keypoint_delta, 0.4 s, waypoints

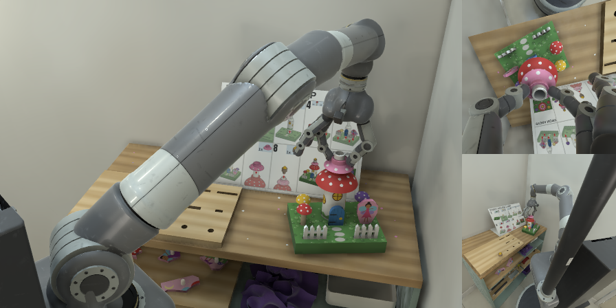R 262 614 1053, -5 100 0, -87 -4 48, 31, tips 0 -28 175, 30 95 176, 0 26 177, -30 95 176. Camera 828, 0 50 86, 100 0 0

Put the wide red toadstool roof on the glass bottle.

R499501500505500498496500503t500497500i500500500m500503500r500501499
